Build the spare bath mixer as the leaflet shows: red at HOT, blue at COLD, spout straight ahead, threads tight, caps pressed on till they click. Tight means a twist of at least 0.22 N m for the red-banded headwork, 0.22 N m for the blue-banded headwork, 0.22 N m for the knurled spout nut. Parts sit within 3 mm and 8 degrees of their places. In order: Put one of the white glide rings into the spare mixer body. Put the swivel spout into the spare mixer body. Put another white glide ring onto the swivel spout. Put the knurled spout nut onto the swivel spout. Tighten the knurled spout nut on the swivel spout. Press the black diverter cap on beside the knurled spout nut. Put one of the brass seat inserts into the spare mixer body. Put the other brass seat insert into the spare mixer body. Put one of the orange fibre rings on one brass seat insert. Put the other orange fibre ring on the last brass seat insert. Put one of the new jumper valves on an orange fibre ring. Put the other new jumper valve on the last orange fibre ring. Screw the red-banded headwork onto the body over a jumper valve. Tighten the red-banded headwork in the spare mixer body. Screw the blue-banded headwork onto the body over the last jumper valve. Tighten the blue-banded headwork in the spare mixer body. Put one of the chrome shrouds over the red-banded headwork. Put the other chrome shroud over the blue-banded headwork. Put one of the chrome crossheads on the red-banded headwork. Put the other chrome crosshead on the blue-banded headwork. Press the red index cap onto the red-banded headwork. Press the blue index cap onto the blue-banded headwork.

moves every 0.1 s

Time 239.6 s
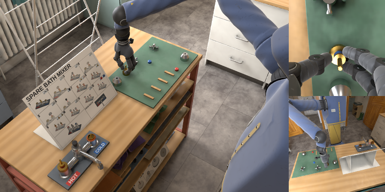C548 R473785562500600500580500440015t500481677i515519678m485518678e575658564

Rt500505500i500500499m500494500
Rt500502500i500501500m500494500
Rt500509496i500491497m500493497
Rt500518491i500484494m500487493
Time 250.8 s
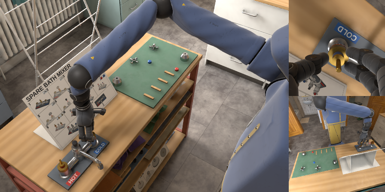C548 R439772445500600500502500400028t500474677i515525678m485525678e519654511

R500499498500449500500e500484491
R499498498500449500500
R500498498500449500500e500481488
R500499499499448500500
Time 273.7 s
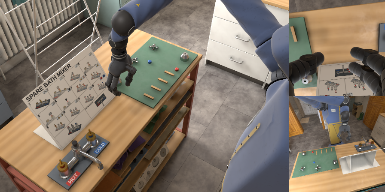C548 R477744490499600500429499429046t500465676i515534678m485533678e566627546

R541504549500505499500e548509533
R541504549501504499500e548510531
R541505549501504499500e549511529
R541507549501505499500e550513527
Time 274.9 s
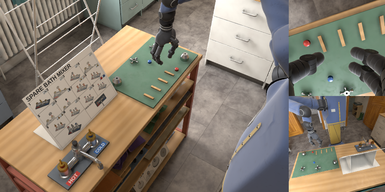C548 R528757553500600499417499444046t500465676i515534678m485533678e632645574

R539515547501504500500e545524507
R539516547501505500500e545526506
R539518547501505500500e542530505
R538519546501504499500e538531504
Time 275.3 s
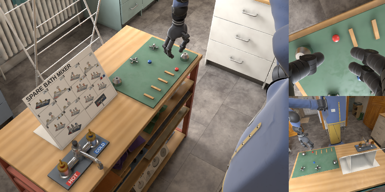C548 R545765574499600499413499450046t500465676i515534678m485533678e651656577

R536521543501503499500e532528502
R531522538e527522500
R522521526502501500500e517517500
R513517514e508511500
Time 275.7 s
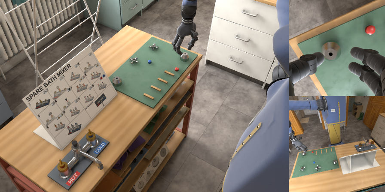C548 R558774590500600499412499452046t500465676i515534678m485533678e663666577

R505509506
hold
hold
hold
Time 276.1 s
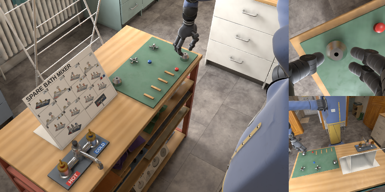C548 R560777591500600500412500453046t500465676i515534678m485533678e664667577

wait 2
R500498498
R500497498
R500497498
hold
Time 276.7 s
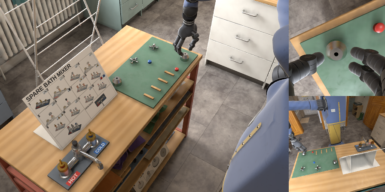C548 R559777591500600500412500453046t500465676i515534678m485533678e664667577

hold
R501505499t500495500i500504500m500505500
R502513500t500494500i500506500m500506500
R502519500
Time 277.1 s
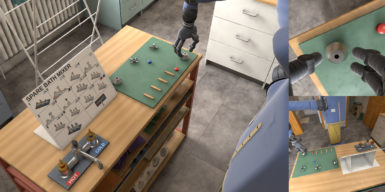C548 R560781592500600500412500453054t500461676i515538678m485538678e664668577

R501520499
R501518498
R501513498
R501506498
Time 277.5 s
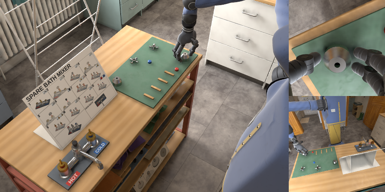C548 R560788592500600500412500453057t500460676i515539678m485539678e662670577

hold
R500498499
hold
Rt500504500i500496500m500496500
Ri500495500m500495500
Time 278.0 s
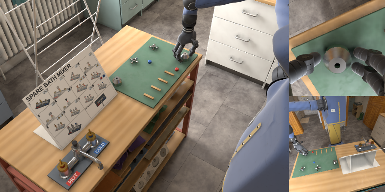C548 R560789592500600500412500453056t500460676i515539678m485539678e662670577

R500498500t500504500i500495500
Rt500504500i500495500m500495500
Rt500504500i500495500m500495500
Rt500504500i500495500
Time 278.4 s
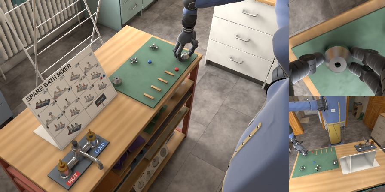C548 R560788592500600500412500453045t500465676i515533678m485532678e662670577

Rt500499500i500500499m500500501
Rt500510497i500492498m500493498
R500497498t500521493i500484495m500484495
R499488496t500529489i500477493m500478492
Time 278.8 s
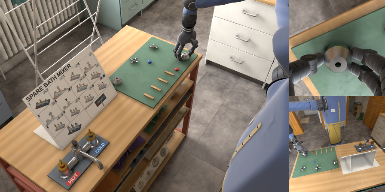C548 R560788592500600500412500453041t500468676i515531677m485530677e662670577

R495477491m500479493
R485470478t500527490i500477493
R473469464m500479494
R466471455
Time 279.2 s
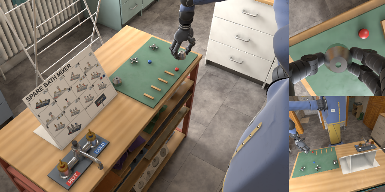C548 R552777582499600501412500453040t500468675i515531677m485530677e659667578

R462474451e460476500
R462476449
R462476448
R462478448499500500500e456482497
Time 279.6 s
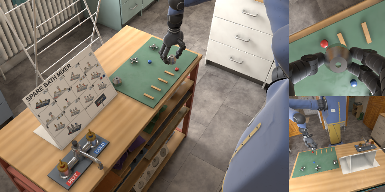C548 R536767561500600501412500453040t500468675i515531677m485530677e641657577

R462480448e452479494
R461480448e451480492
R461481448e451482490
R461481448e450482487
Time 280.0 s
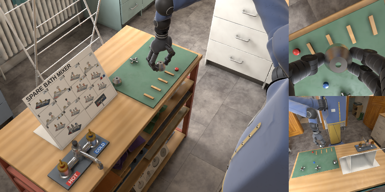C548 R519760540500600501412501453040t500468675i515531677m485530677e620647574

R461482447e449484485
R461483447e449486483
R461483448e451488482
R461483448e450488479
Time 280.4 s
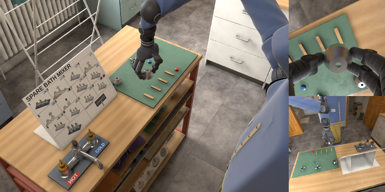C548 R502753518500600501412500453040t500468675i515531677m485530677e597639566

R461484448e451489477
R461485447e450490474
R461486447e451492472
R460486447e452493470
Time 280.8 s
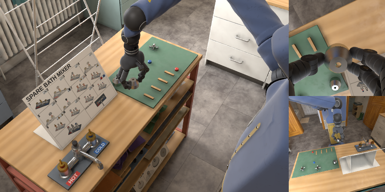C548 R485748497500600500412501453040t500468675i515531677m485530677e575634555

R461487447e452494467
R461487447e454495465
R461488447e457486458
R461490448e460480453
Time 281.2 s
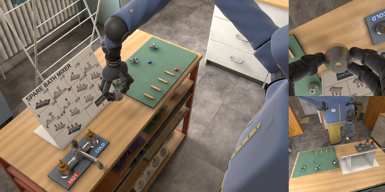C548 R468744475501600500412501453040t500468675i515531677m485530677e555629539

R462490449e461486454
R462492449e461497457
R461493448e460504456
R460495447e461505453
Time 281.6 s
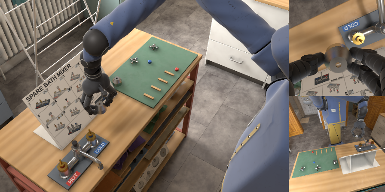C548 R451741454501600500412501453040t500468675i515531677m485530677e538625519

R460497446e462506450
R461499446e464508448
R461501446e465511446
R461506447e466515444
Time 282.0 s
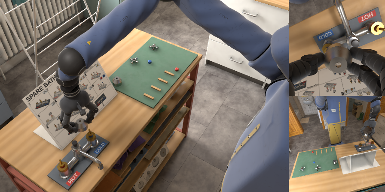C548 R434741431501600500412501453040t500468675i515531677m485530677e522627496

R461511448e467519443
R463520451e469525444
R466528455e471531447
R473539464e475536458
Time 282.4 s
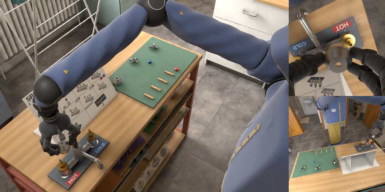C548 R418751412501600500412501453040t500468675i515531677m485530677e509637472

R481545474e480537471
R491540487e487530486
R498529496
R501514501
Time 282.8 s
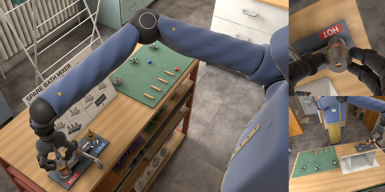C548 R414767406501600500412501453040t500468675i515531677m485530677e503648464

hold
R501499501
hold
hold
hold
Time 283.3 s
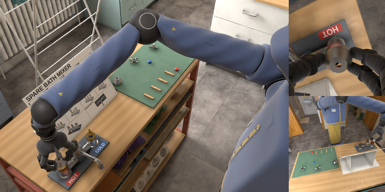C548 R414767407500600500412500453040t500468675i515531677m485530677e503649465

R502499500
R503499501
hold
hold
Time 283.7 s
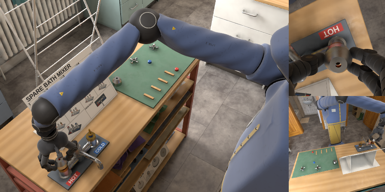C548 R414767407500600500412500453040t500468675i515531677m485530677e503649466

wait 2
R501499501499500501500
R501501502
R501502502
R501504500
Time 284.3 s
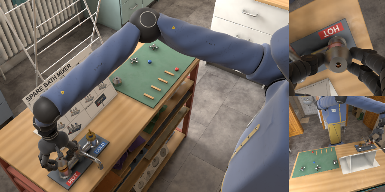C548 R415768408499600499412499453040t500468675i515531677m485530677e503650467

R501504499
R501504499
R501504500
R501505500
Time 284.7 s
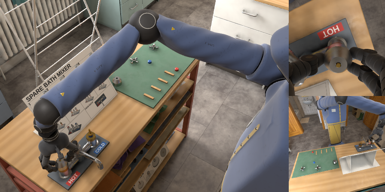C548 R414771408499600499412499453040t500468675i515531677m485530677e503651468

R501505500
R501504499
R501503499
R501504499
